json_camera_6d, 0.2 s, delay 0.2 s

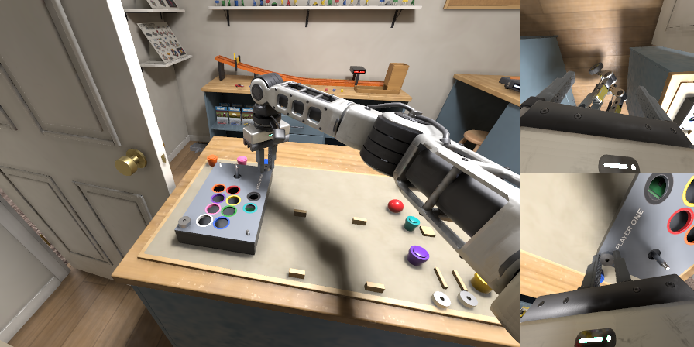R 16 -22 615, 0 81 59, -87 30 -40, 22. L -409 187 124, 0 80 59, 42 -54 73, 110. Base. Camera 419, 0 -81 -59
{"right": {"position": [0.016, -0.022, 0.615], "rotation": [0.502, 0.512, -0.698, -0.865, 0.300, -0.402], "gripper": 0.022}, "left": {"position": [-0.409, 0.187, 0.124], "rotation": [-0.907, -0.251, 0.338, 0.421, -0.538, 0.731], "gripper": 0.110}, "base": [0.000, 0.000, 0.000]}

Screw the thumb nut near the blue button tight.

{"right": {"position": [0.016, -0.022, 0.615], "rotation": [0.084, 0.589, -0.803, -0.996, 0.053, -0.065], "gripper": 0.016}, "left": {"position": [-0.409, 0.187, 0.124], "rotation": [-0.907, -0.251, 0.338, 0.421, -0.538, 0.730], "gripper": 0.110}, "base": [0.000, 0.000, 0.000]}
